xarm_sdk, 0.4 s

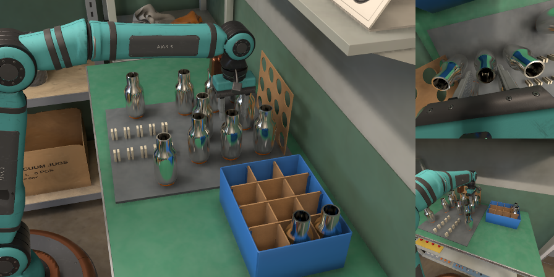R 751 41 164, 0 0 -100, -100 -1 0, 54. Base. Camera 389 -1082 937, 20 78 -59, 97 -25 0
arm.set_servo_cartesian([750.9, 41.4, 163.5, -180.0, 0.0, -89.5])
arm.set_gripper_position(419)
base.move(0.0, 0.0, 0.0)

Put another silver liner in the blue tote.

arm.set_servo_cartesian([750.4, 42.0, 154.1, -179.9, 0.0, -89.5])
base.move(-0.1, 0.0, 0.0)
